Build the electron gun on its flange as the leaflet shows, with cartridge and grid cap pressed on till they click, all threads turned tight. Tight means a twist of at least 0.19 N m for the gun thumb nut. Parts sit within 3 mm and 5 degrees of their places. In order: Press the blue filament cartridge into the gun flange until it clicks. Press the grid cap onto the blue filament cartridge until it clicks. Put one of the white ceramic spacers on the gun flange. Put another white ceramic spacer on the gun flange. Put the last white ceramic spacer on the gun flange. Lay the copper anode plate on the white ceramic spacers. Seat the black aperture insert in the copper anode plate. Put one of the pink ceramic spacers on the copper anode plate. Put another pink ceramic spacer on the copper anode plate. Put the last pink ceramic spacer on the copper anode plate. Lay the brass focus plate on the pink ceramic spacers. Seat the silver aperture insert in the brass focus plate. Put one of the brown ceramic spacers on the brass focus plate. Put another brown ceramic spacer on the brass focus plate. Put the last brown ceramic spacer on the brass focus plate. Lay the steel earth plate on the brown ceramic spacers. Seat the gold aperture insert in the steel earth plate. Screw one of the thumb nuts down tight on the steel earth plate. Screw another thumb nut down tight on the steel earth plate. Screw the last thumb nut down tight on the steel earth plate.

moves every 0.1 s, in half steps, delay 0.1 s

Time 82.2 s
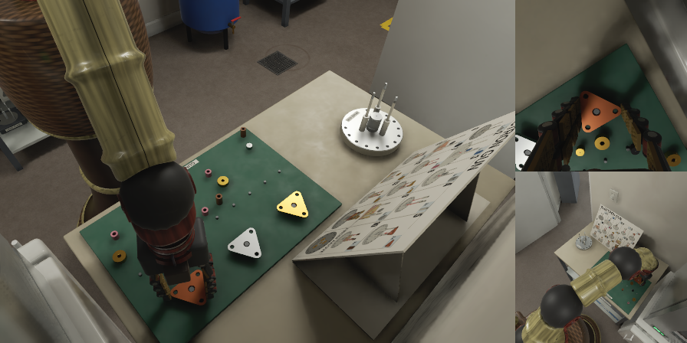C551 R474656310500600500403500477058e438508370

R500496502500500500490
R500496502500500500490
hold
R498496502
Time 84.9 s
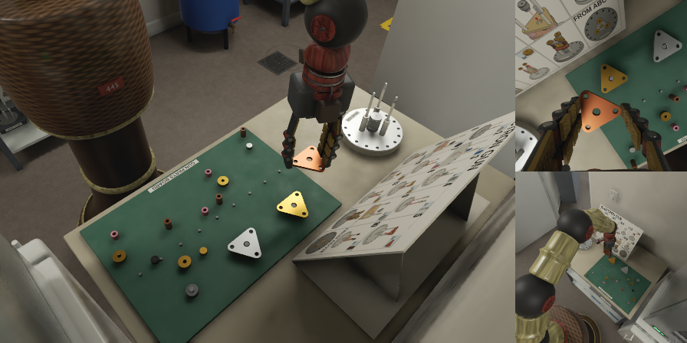C551 R531631370499600499403499475058e466489410

R567476572502498498500
R567476572
R567476572
R569474572500498500500
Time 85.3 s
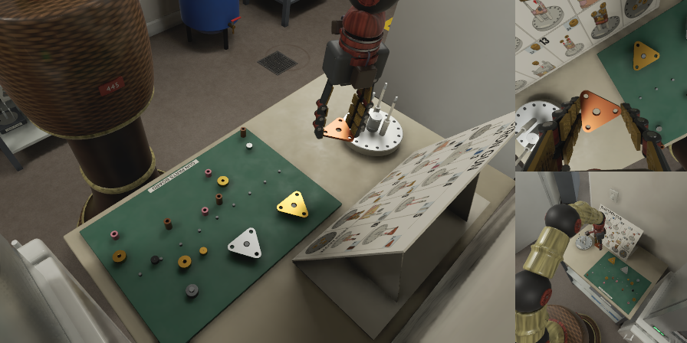C551 R546626386500600500403500474058e472490419

R567476574
R567476574
R565476571
R560476563
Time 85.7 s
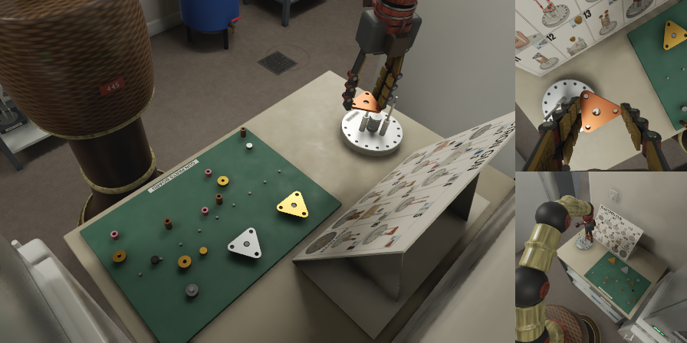C551 R562622402499600499404499474058e479493428

R549484554
R536502541
R522520526
R507526513
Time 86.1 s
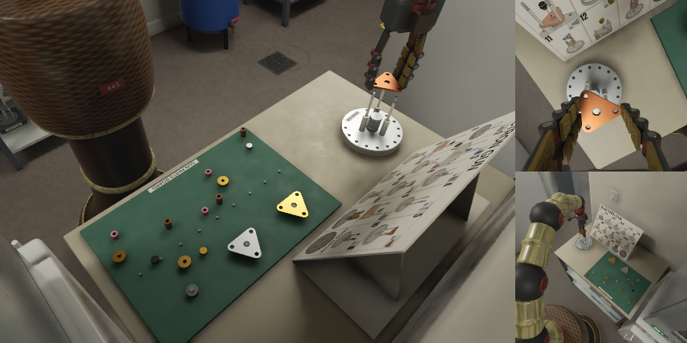C551 R572621413499600499404499474058e484499433

R500520504
R496508500
hold
hold
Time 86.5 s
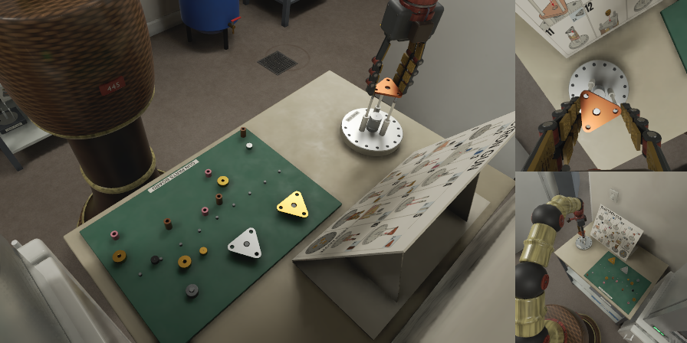C551 R573626413500600500404499474058e484501433

R496496500
hold
hold
R496494498
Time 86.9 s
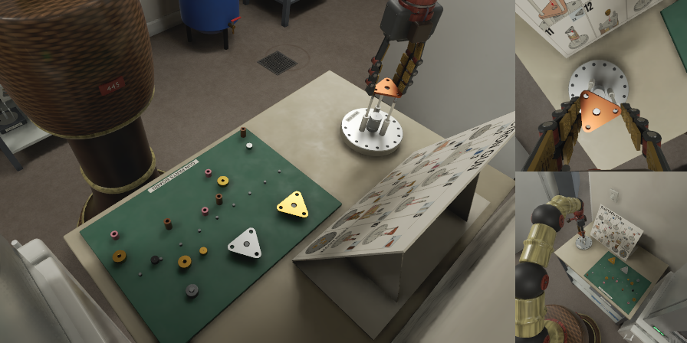C551 R573626414500600500404500474058e485501433

R494494499
hold
hold
hold
R496498500
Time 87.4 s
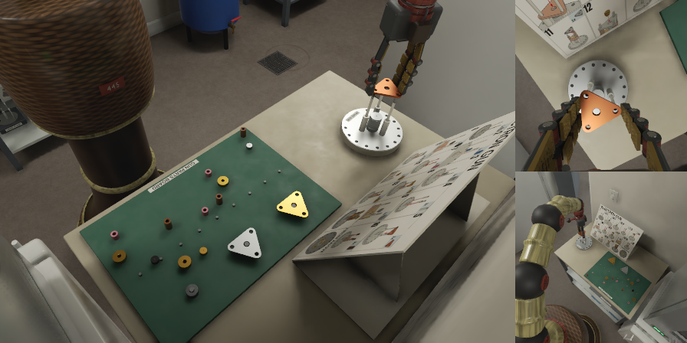C551 R573626413500600500404500474058e484501433

R496500498
R496502498
R496502500
R496504500
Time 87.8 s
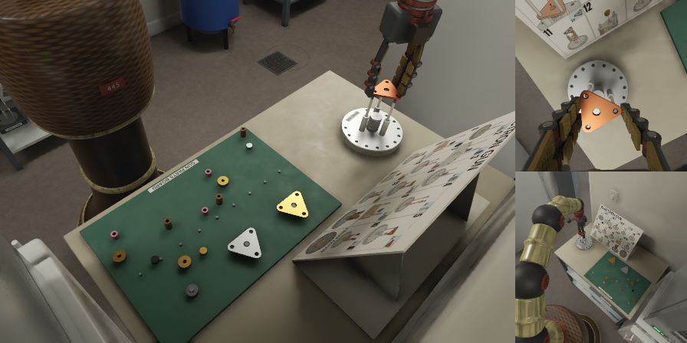C551 R573627413500600500404500474058e485501433

R496506500
hold
hold
hold
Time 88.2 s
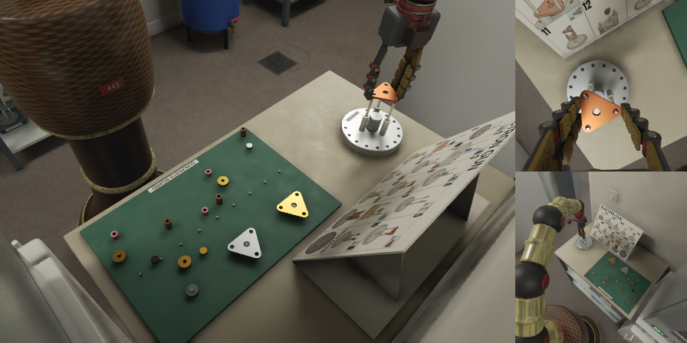C551 R573628413500600500404500474058e485502433

hold
hold
R496512500
R496528500
R496542500
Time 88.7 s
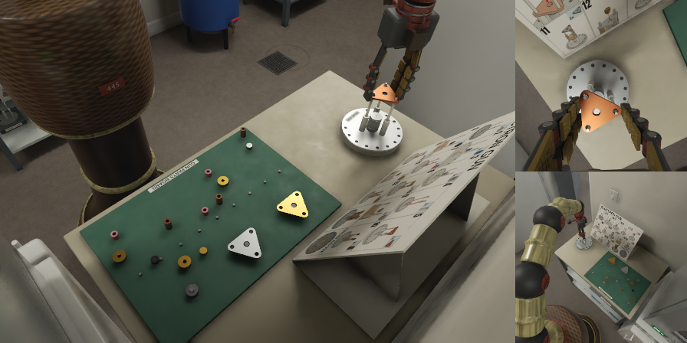C551 R573631413499600500404499474058e485503432

R498546500
R498544500
R496534500
R496522500
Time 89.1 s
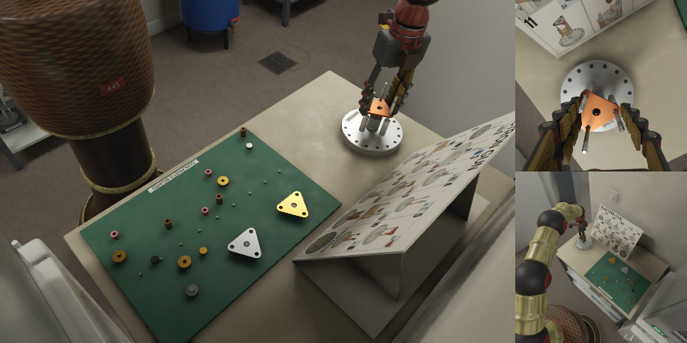C551 R573642413499600500404499474058e488511432

R496512500
R496504500
hold
hold
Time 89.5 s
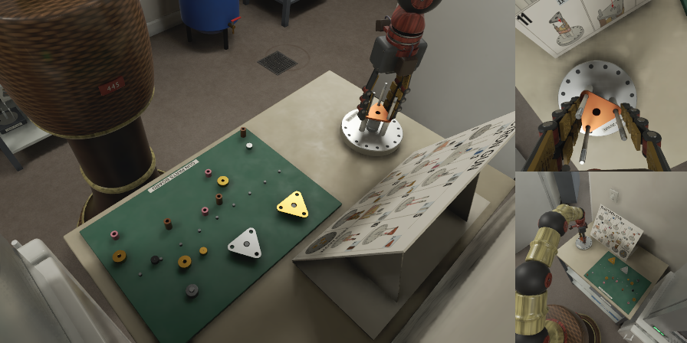C551 R573644413500600500404500474058e489513432

R498496500
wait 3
R496496500500500500510
R496496500500500500508
hold
hold
R496496500
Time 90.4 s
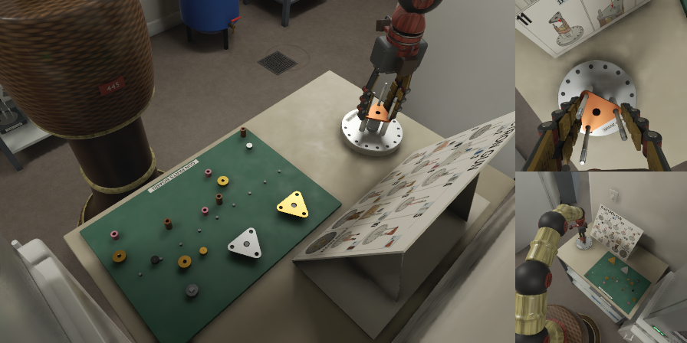C551 R573644413500600500404499474064e489513432

hold
hold
hold
hold
R496478500
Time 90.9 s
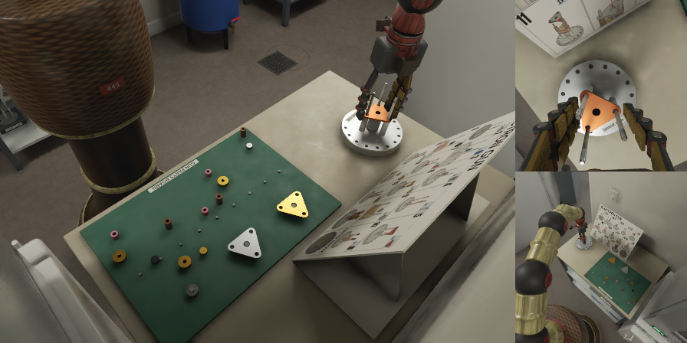C551 R573644413499600500404499474066e489513432

R496456500
R498424500
R496406498500500498461
R490406495
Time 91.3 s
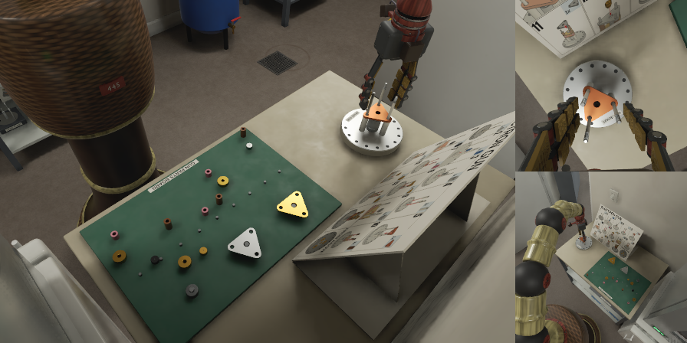C551 R573630413501600499404500474066e485503433

R477424486500498502500
R455456468500496502500
R433482450502496502500
R416502439502494502500
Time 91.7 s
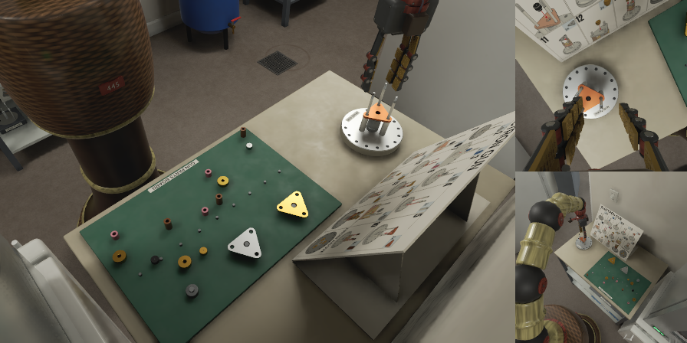C551 R564620406500600500404500472045e478492429

R412508436500490500500
R410514438500488500500
R414514439500488500500
R414514437498490502500
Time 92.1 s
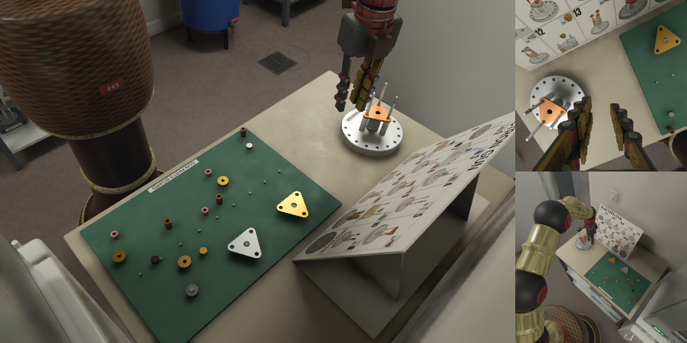C551 R545624392501600500407501464027e470486422

R412514438498490502500
R412514438500488500500
R412516438500488500500
R414514435498488502500
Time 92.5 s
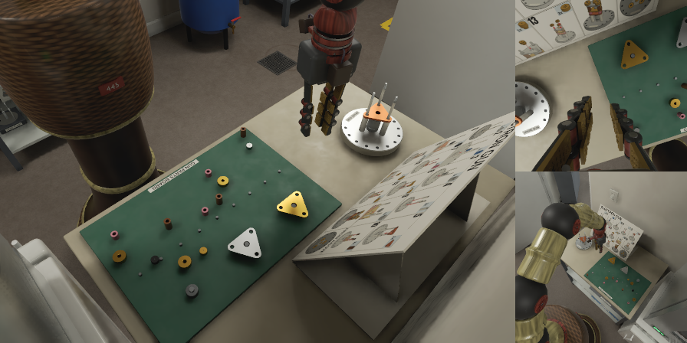C551 R527628378501600500410501456027e461483414

R412514438498488502500
R414514437500490500500
R412516438500490500500
R414514435498488500500
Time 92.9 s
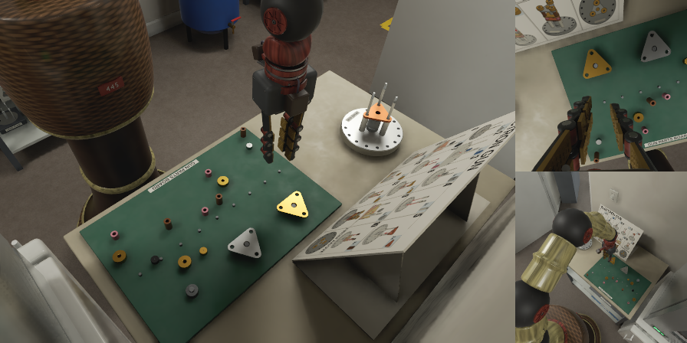C551 R509632364501600500414501449027e453482405

R412514438498488502500
R412516438500488502500
R414516437500488500500
R414514437498488500500
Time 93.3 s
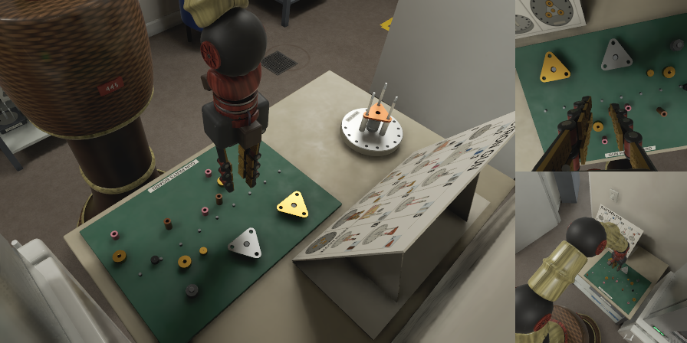C551 R490636350501600501419501441027e445483395

R412514438498490502500
R412516438498490502500
R414516437498488500500
R414514439498490500500
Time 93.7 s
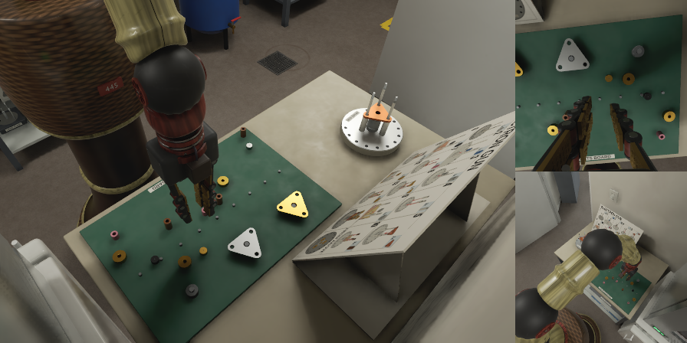C551 R472640336501600500425501434027e436485386

R418516441500492500500
R436528454
R455538468498498502500
R476536484
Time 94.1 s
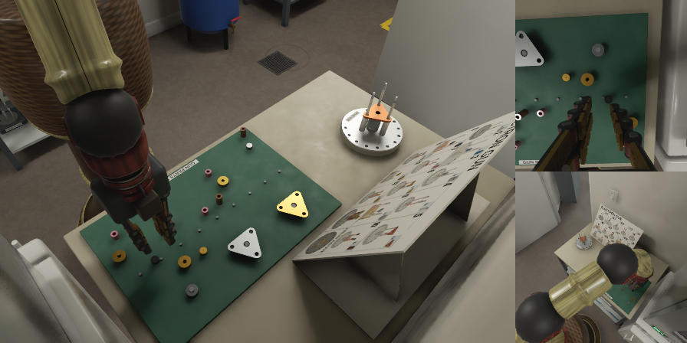C551 R458645326501600501427501431027e429488379

R492524497
R500510502
R500500504
hold
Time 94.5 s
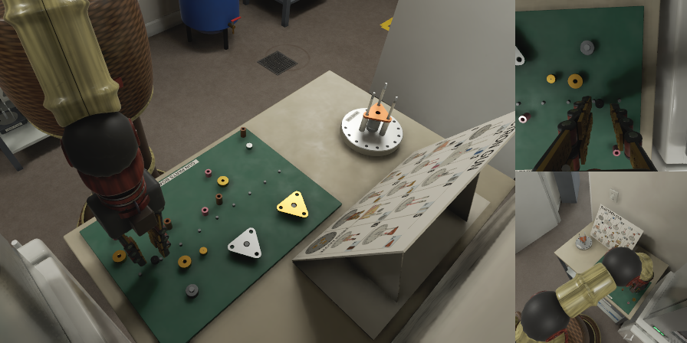C551 R456650324500600500427500431027e429493376

hold
hold
hold
R502498502
R502498504
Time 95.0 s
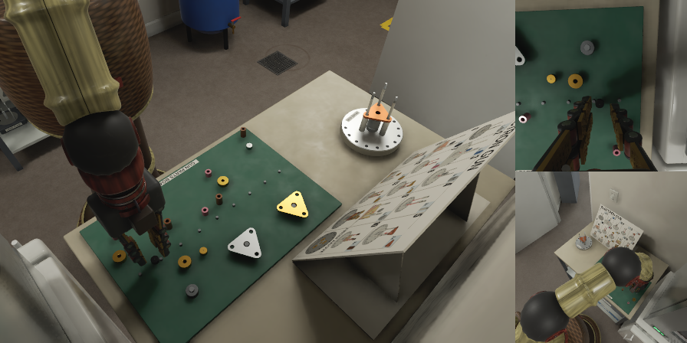C551 R456650325500600500427500431027e429493376

hold
hold
hold
R498512502
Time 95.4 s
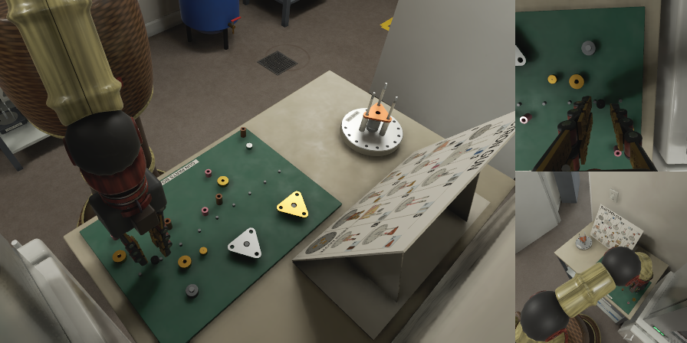C551 R457650325500600500427500431027e429493376

R498528502
R498532502
R500522500
R500508502
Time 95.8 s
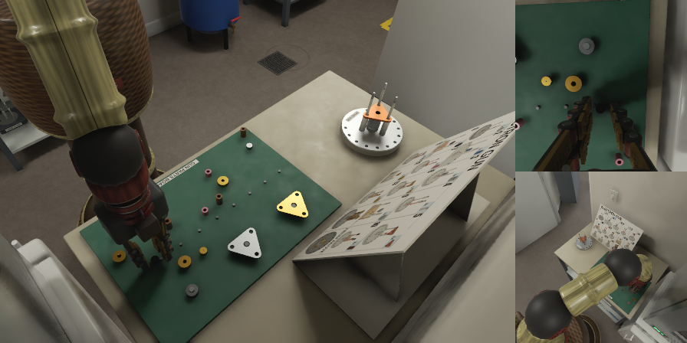C551 R457657325500600500427500431027e431498374

R498500504
hold
R498496502500500500473
hold
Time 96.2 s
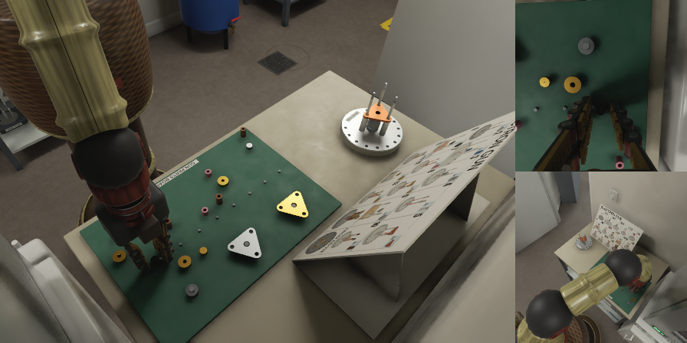C551 R457657325500600500427500431027e431498374

hold
hold
hold
hold
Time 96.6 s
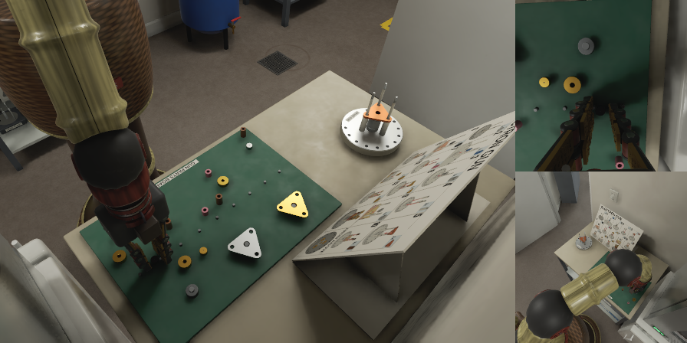C551 R457657325500600500427500431015e431498374

hold
hold
hold
hold
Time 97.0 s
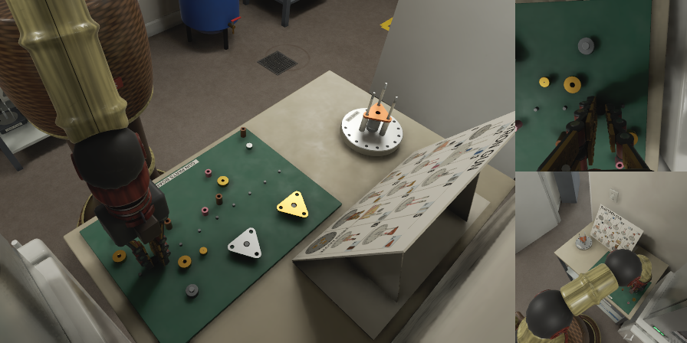C551 R457657325500600500427500431012e431498374

hold
hold
R503474506
R509452511
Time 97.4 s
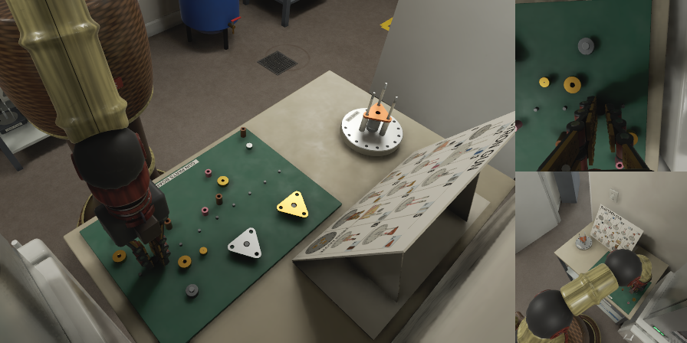C551 R457655325500600500427500431012e430497375

R530440525500498500500
R554444543500496500500
R573456556500492500500
R582470563502490500500
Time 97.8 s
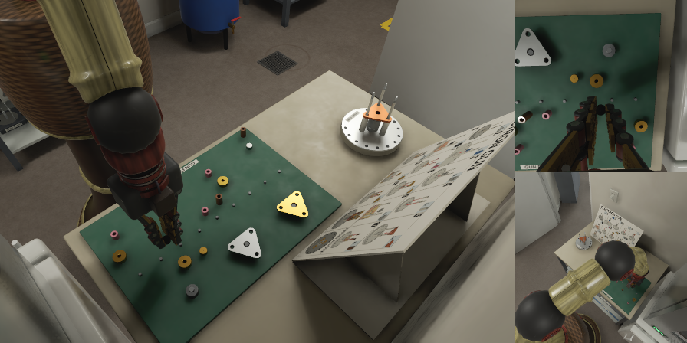C551 R465645331500600499429499430012e433490381

R582478563502488500500
R582476561500488500500
R580474563500488498500
R580474565502488498500
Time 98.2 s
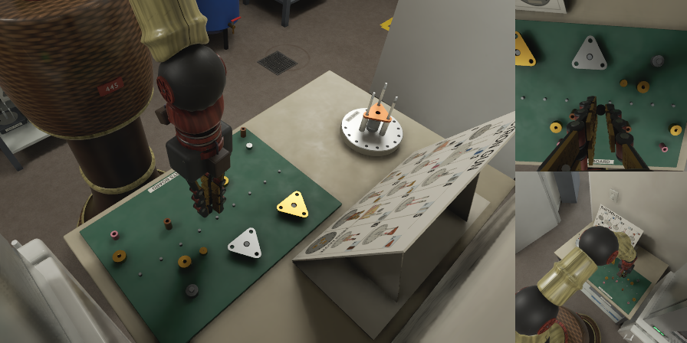C551 R484640345499600499435499424012e442486390

R580476563502488498500
R580476561502486500500
R580476561502486500500
R582476561502488498500
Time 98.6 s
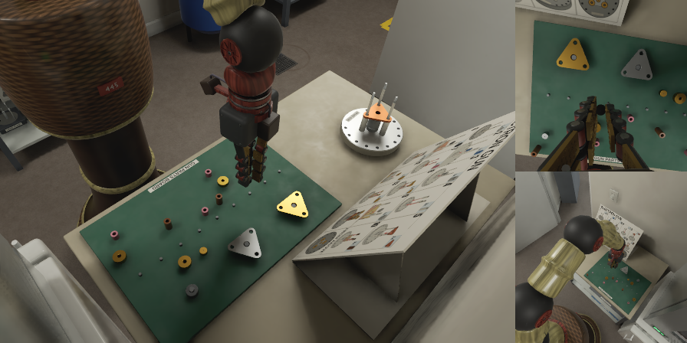C551 R502636359499600499443499418012e451484400

R580476561502488498500
R578476561500486498500
R580476561500486498500
R580476561502488498500
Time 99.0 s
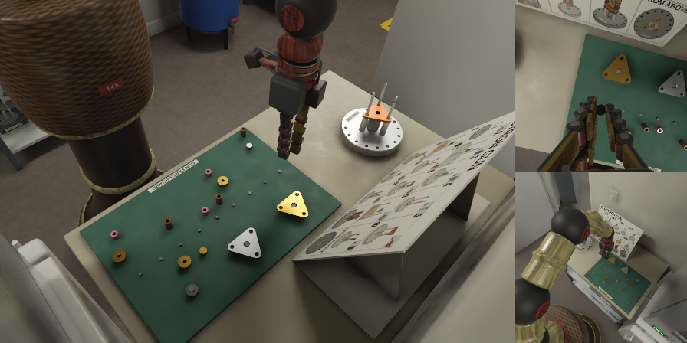C551 R520631372500600499452499412012e459484409

R580474561502488498500
R580476561502488500500
R580476561500488500500
R580476561500488498500
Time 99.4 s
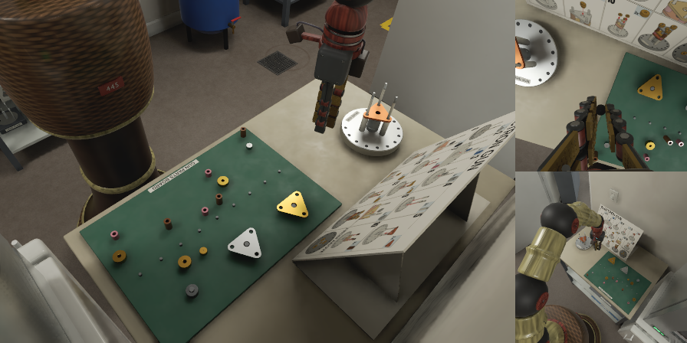C551 R538626386499600500460499408012e466485417

R580474561502486498500
R580474561502486498500
R580474561500488498500
R578476561500490498500
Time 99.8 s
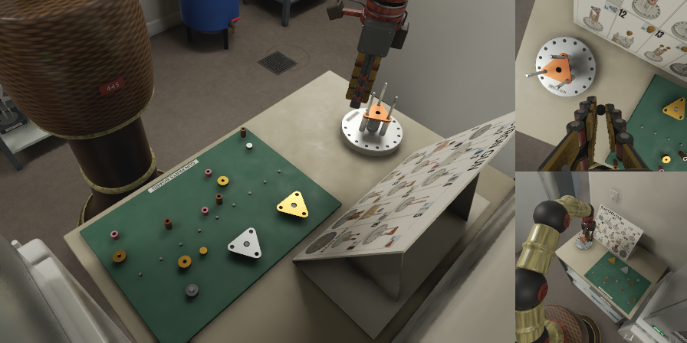C551 R559621401500600499470499405012e476490427

R571478556502492498500
R560482547502494498500
R543498534
R526516524
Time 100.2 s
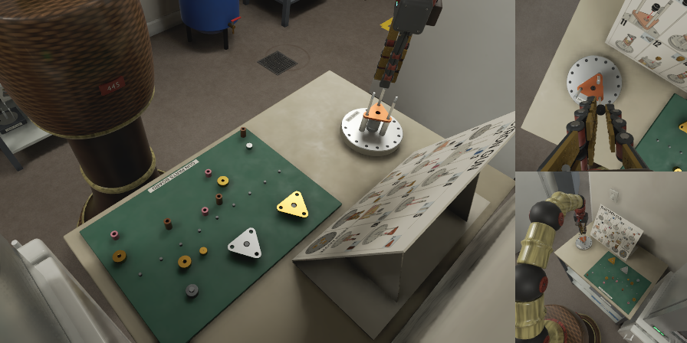C551 R573619412500600500474500403012e482497432

R511526513
R502522504
R498510500
hold
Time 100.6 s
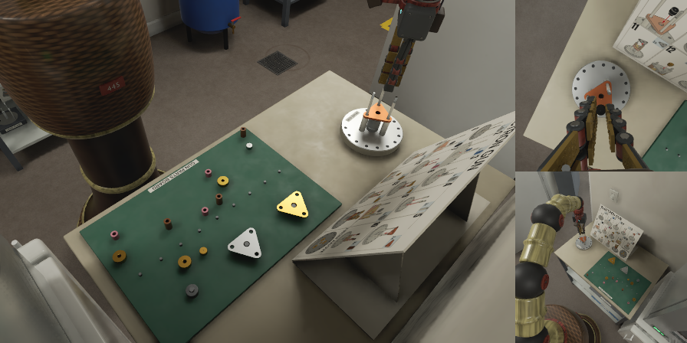C551 R575624414500600500474500403012e485501433

hold
hold
hold
hold
R494496499
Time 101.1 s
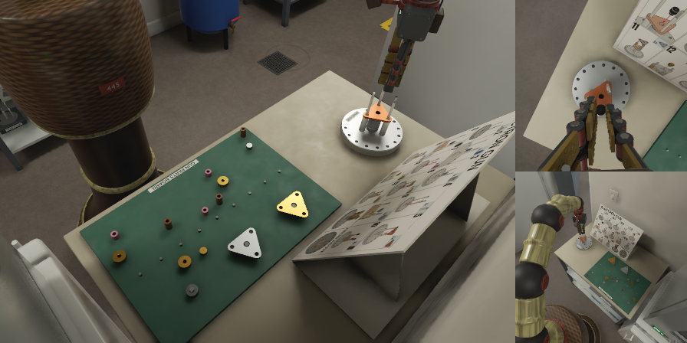C551 R575624414500600500474500403012e485501433

hold
hold
hold
R496514500
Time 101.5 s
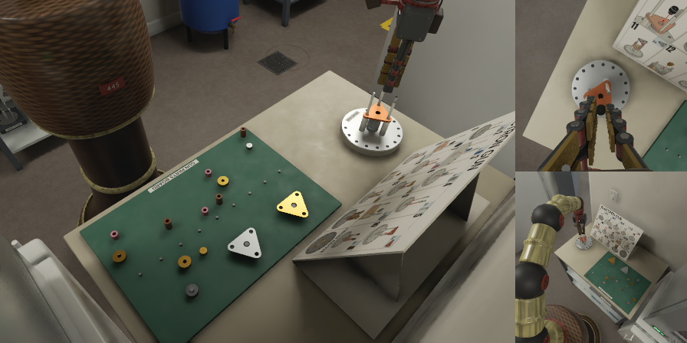C551 R574624413500600500474500403012e484501433

R496534500
R496550500500498500500
R498550500
R494544501500500500500
